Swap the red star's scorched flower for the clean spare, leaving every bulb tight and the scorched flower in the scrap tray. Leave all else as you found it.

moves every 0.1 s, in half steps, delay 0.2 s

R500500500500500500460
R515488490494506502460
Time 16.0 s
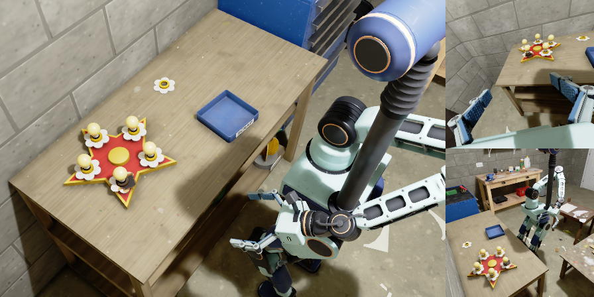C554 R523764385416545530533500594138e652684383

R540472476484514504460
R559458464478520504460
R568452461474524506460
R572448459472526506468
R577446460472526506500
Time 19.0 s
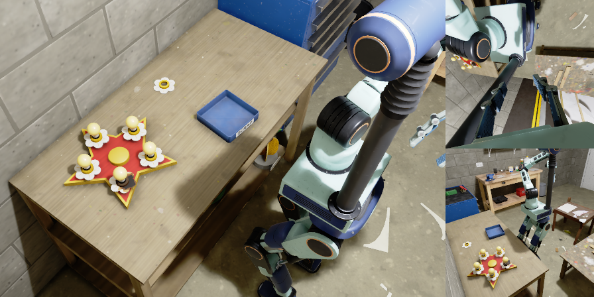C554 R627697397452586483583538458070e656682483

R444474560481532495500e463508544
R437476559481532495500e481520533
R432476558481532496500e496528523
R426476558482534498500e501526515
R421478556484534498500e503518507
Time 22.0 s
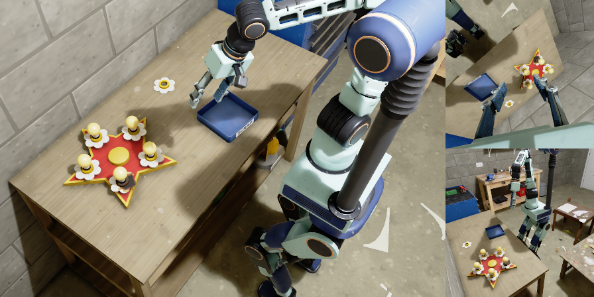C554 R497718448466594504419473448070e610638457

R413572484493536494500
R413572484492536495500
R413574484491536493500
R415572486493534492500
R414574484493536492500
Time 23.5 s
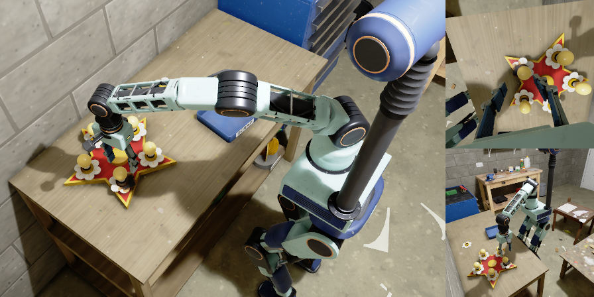C554 R434778437500600502412499547070e516678416

R498504501501592502500
R499500498501596502500
R498500501501584502500e500512478
R501500502500560500500
R502500499500538500500
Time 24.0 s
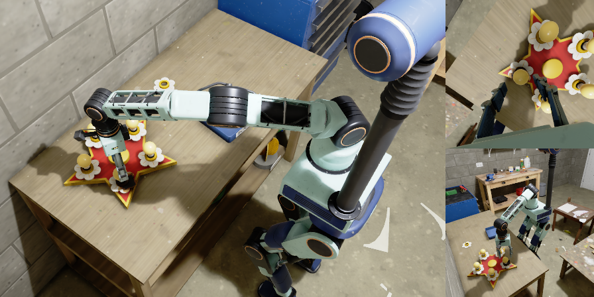C554 R432783438500600500466500594070e512687414

R500500500
hold
hold
R498504501500500500490
R494514502
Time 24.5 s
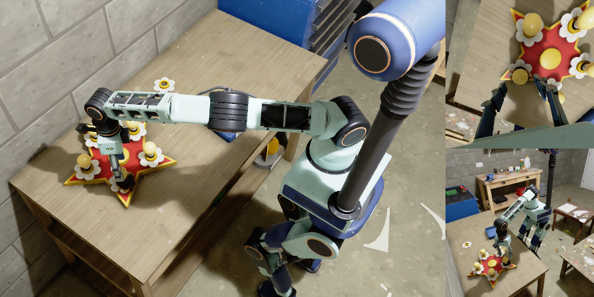C554 R432783438500600500489500599070e512688412

R489528504
R491540504
R496546501
R500538500
R502526499
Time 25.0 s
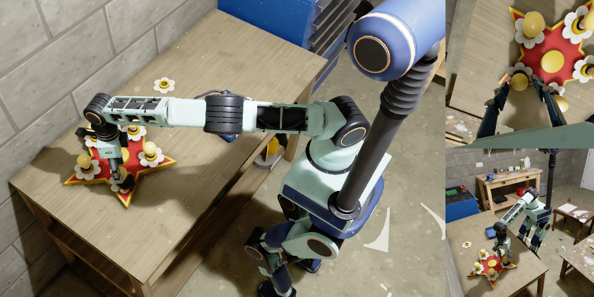C554 R430789438500600500489500599060e510692413

R500512500
hold
R500500500
R502500499500500500460
R500500500500500500460
R500500500500500500460
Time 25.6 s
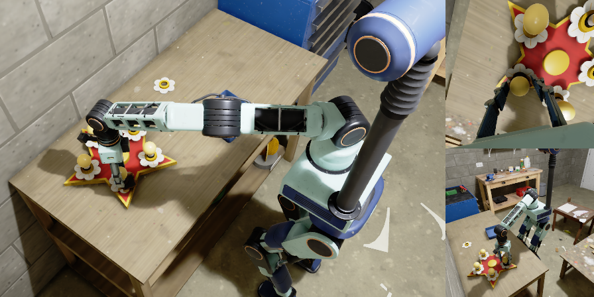C554 R430794438500600500489500599060e509695413

R500500500500500500460
R500500500500500500490
R500500500500500500490
R500500500500500500490
hold
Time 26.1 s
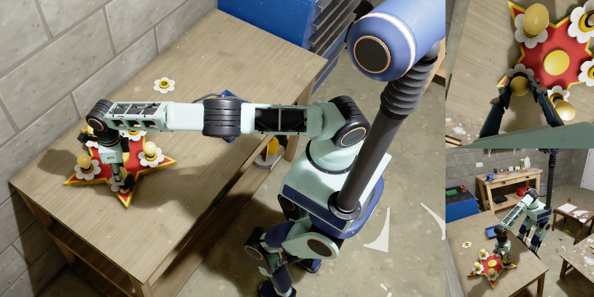C554 R430794438500600500489500599042e509695413

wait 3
R500500500500454500500
R500500500500408500500e500492511
R501500502500392500500
R501500502500390500500
R501500502500390500500
R501500502499392498500
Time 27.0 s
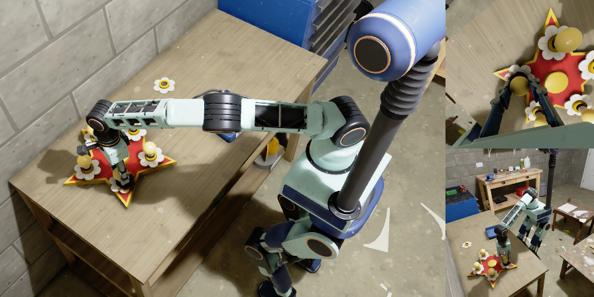C554 R430794438500600500431500572042e509693415

R499500503499392498500
R499500503500390500500
R499500503498392501500e500492517
R499500503497390499500
R499500503500392500500
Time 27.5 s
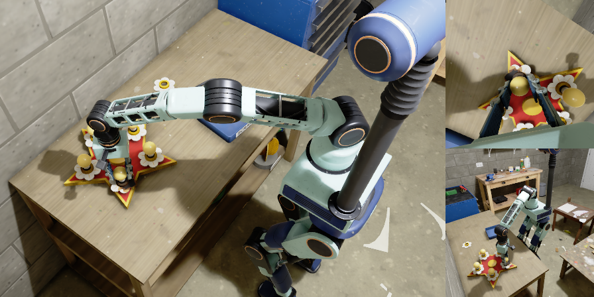C554 R430794438500600500403500477042e509690421

R499500503500392500500
R499500503500392500500
R497500503500388500500
R496500501500392500500
R496500501500392500500
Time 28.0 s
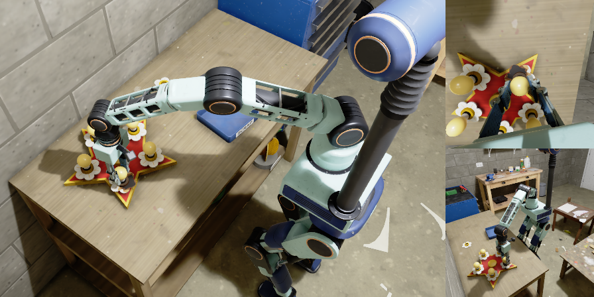C554 R430794438500600500471500404042e509687427

R496500501500392500500
R496500501498392501500
R498500501498392501500
R498500501498390501500
R498500501500390500500
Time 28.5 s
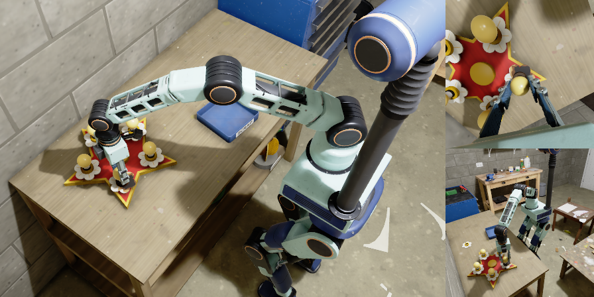C554 R430794438500600500567501426042e509686434

R498500501499392498500e499504520
R498500501497392499500
R498498501497392499500
R498498501499388498500
R500498500500390500500
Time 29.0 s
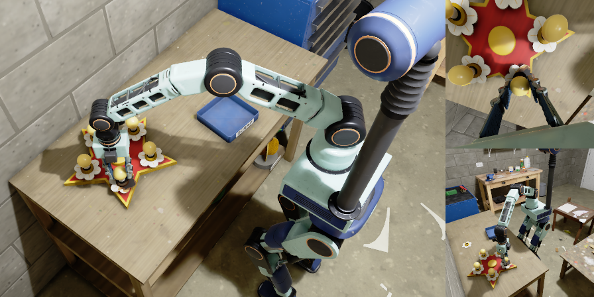C554 R430794438500600500598500520042e509686441

R500498500500392500500
R500498500500390500500
R501498502500390500500
R501498502500398500500
R501498502500436500500
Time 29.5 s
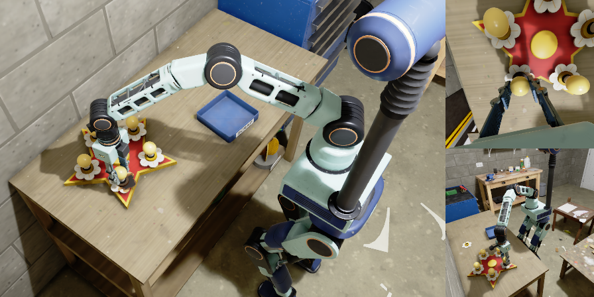C554 R430794438500600500532500595042e509687448

hold
R501500502500498500500
hold
R501500502500500500513
hold
hold
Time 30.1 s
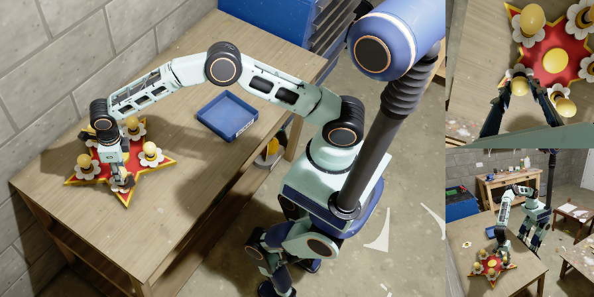C554 R430794438500600500493500600042e509689452

hold
R499500498500510500500
R500500500500546500500
R500500500500584500500
R501500497500602500500
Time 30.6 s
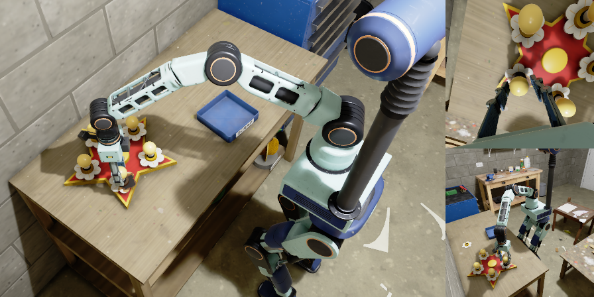C554 R430794438500600500496500600055e509689452

R499500498500606500500e499494468
R500500500500606500500
R500498500500604500500
R500498500502604499500
R500500500501606497500
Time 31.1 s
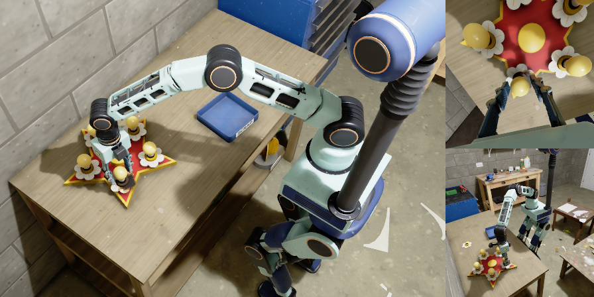C554 R430794438499600500577501564055e509687445

R500502500500604500500
R501502502500606500500
R499498498500604500500
R500500500502604499500
R500500500502604499500
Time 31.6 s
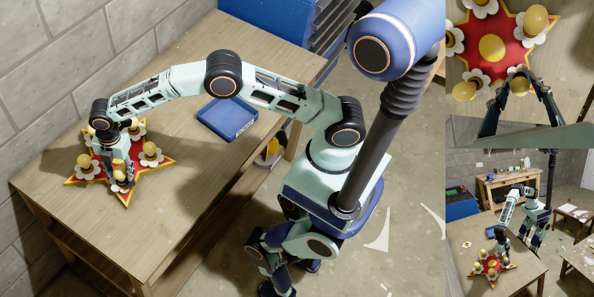C554 R430794438500600500595500470055e509686439

R500500500500602500500e499502470
R500500500500604500500
R502500499500606500500
R500500500500608500500
R500500500500606500500
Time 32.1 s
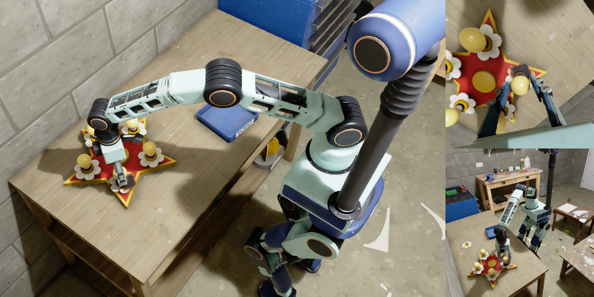C554 R430793438500600500528500404055e509687431

R500502500502606499500
R500502500502606499500
R500500500500606500500
R500500500500606500500
R500500500500604500500
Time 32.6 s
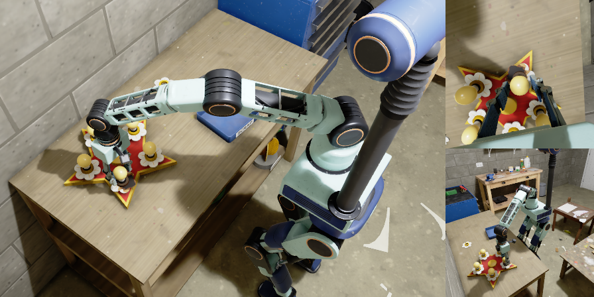C554 R430794438500600500434501425055e509688425

R499500498500604500500e500512472
R500500500502604499500
R500500500502604499500
R500502500500606500500
R500500500500606500500
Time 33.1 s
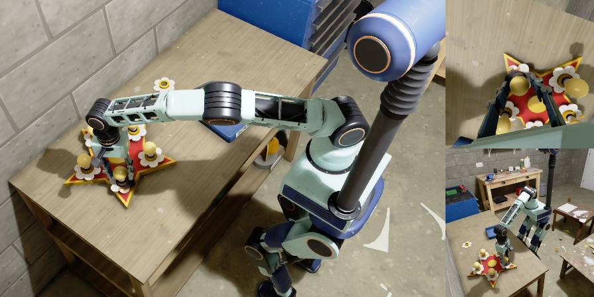C554 R430793438500600500401500516055e509691419

R500500500502604499500
R500500500503604501500
R502502499501606502500
R502500499500600500500
R500500500500574500500e497514486
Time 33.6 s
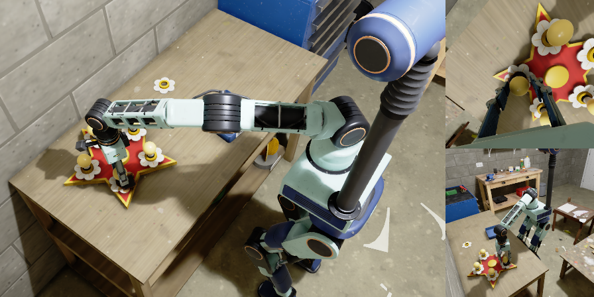C554 R430794438500600500460500592055e509694414

R497500499500546500460
R500500500500522500460
R501500502500502500460
R501500502500480500460
R500500500500458500490
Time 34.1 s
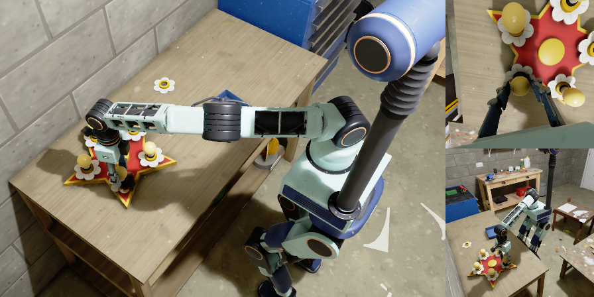C554 R430794438500600499519501598046e509696411

R500500500500430500490
R500500500500408500490
R500500500500398500500
R500500500500396500500e501490513
R501500502500398500500
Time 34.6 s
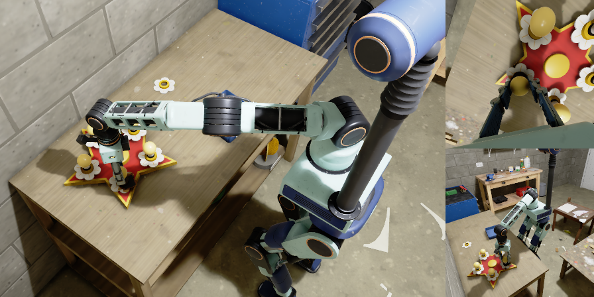C554 R430793438500600500469500595042e509694414

R501500502500396500500
R501500502500396500500
R499500503498396501500
R499500503498396501500
R499500503500396500500
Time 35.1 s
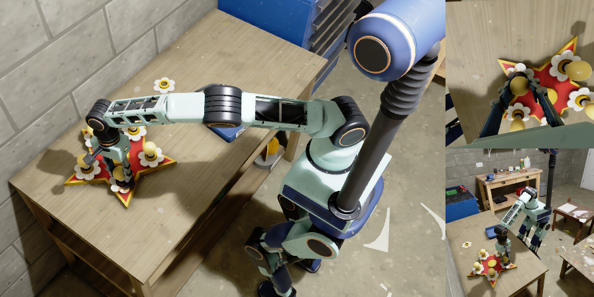C554 R430793438500600500404500527042e509691418

R499500503500396500500e500494517
R499500503500396500500
R499498503500394500500
R499498503497398499500
R498498501499398498500
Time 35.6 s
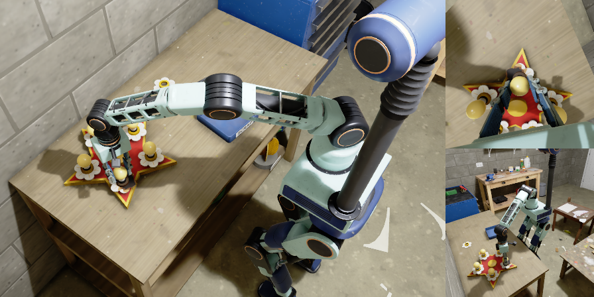C554 R430793438500600501425500434042e509688424

R498498501500396500500
R498498501498396501500
R498498501498396501500
R498498501498396501500
R498498501498398501500e499498520
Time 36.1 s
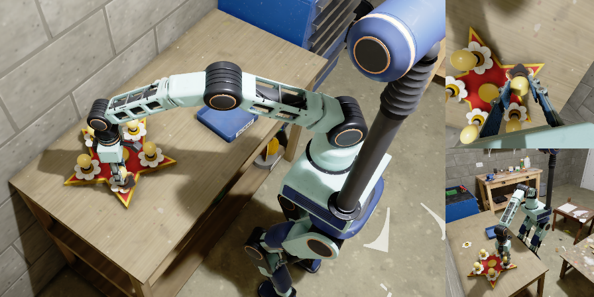C554 R430793438500600501513501401042e509687431

R498498501498398501500
R498498501497396499500
R498498501497394499500
R498498501497396499500
R498498501499396498500
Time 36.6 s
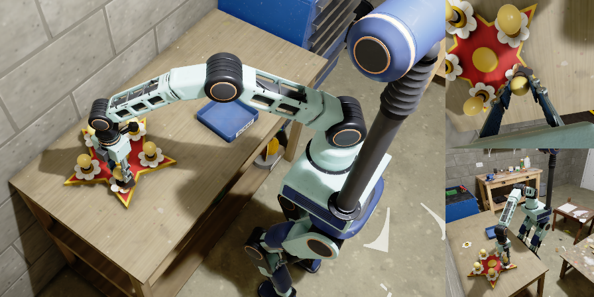C554 R430793438500600501590501455042e509686437

R498498501499396498500
R498498501499396498500
R498498501499398498500
R498498501500398500500
R501498502500396500500
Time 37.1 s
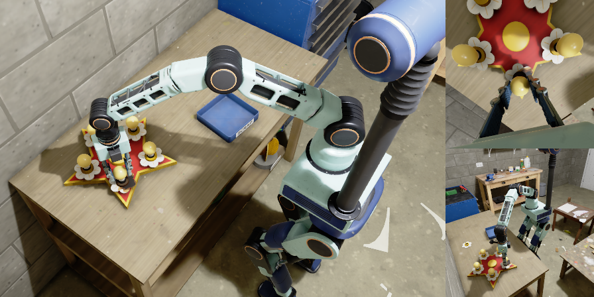C554 R430793438500600500586500551042e509686444

R501498502500396500500
R501498502500404500500e499504515
R499498503500440500500
hold
R501498502500498500500
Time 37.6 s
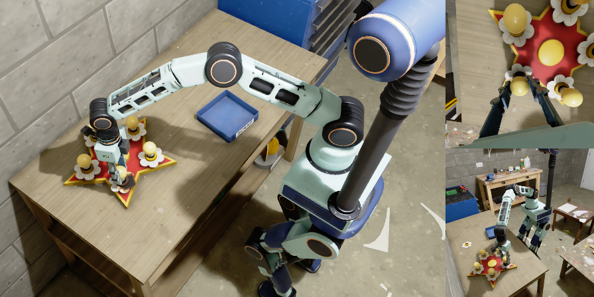C554 R430793438500600500508500600042e509688450

hold
R501498502500500500513
hold
hold
hold
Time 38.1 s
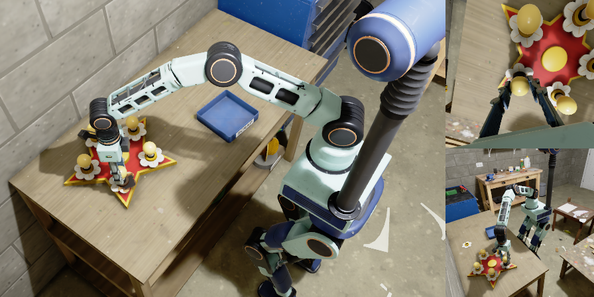C554 R430793438500600500497500600042e509688451

hold
R500500500
R499502498500508500500
R501502497500544500500
R502500499500584500500
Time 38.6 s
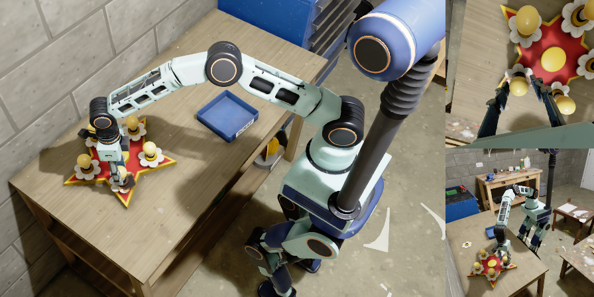C554 R430793438500600500498500600055e510688451

R500498500500600500500
R500500500500602500500
R500500500500604500500
R499500498499602498500
R500500500501602497500
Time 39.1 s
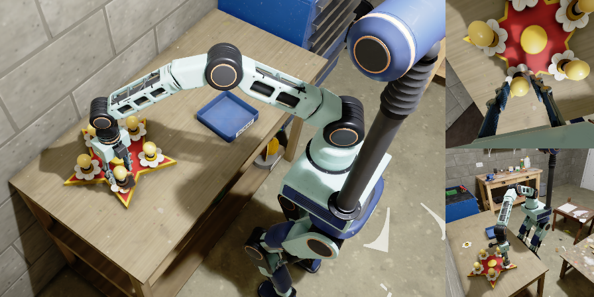C554 R430793438499600500572501570055e510686447

R500502500502604499500
R500500500502606499500
R500498500500602500500
R499500498500602500500e500498468
R502500499500604500500
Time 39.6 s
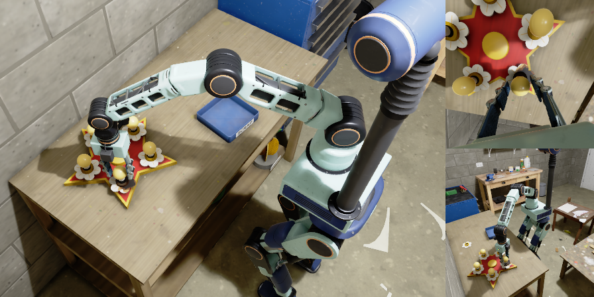C554 R430793438500600500598500479055e509686440

R501500497502606499500
R501500502502604499500
R500500500500604500500
R500500500500604500500
R500502500500602500500
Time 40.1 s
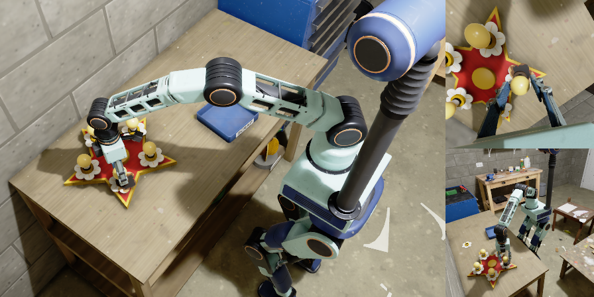C554 R430793438500600500537500407055e509686433

R500502500502602499500
R500500500502604499500
R499500498500602500500
R500500500500602500500
R500500500500604500500e500510472
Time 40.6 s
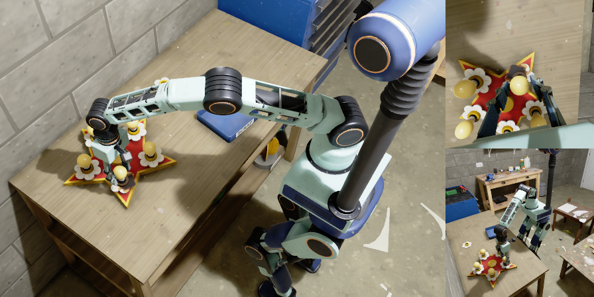C554 R430793438500600500443500418055e509687427

R500500500500604500500
R500502500502602499500
R501500502502604499500
R500500500501602502500
R500500500501604502500
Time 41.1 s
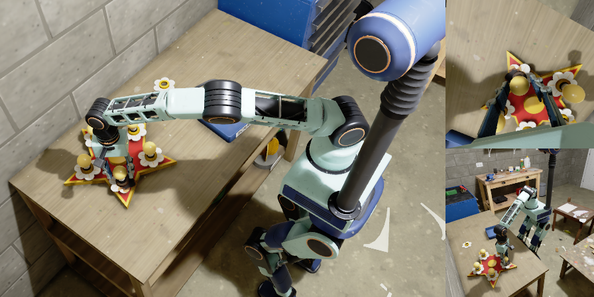C554 R430793438501600500400501502055e509690420

R500500500502604499500
R500500500500604500500
R500500500500602500500
R500500500500604500500e500516478
R500502500502598499500
